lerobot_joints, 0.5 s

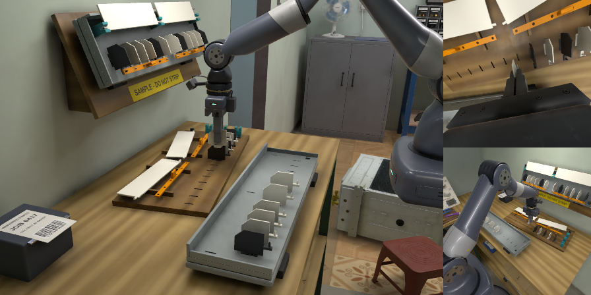R joints -7 56 63 0 61 1, 624 69 99, 0 0 -100, 11 -99 0, 1. Torso joints 530. Base. Camera 265 1096 467, 30 -89 -34, -94 -33 2
{"j1.pos": -7.0, "j2.pos": 56.3, "j3.pos": 62.5, "j4.pos": 0.0, "j5.pos": 61.0, "j6.pos": 0.8, "grip.pos": 1, "t1.pos": 530.3, "forward.pos": 0.0, "left.pos": 0.0, "turn_left.pos": 0.0}

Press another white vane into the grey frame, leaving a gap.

{"j1.pos": -13.9, "j2.pos": 38.4, "j3.pos": 88.2, "j4.pos": -0.3, "j5.pos": 53.4, "j6.pos": 12.1, "grip.pos": 0, "t1.pos": 530.2, "forward.pos": 0.0, "left.pos": 0.0, "turn_left.pos": 0.0}
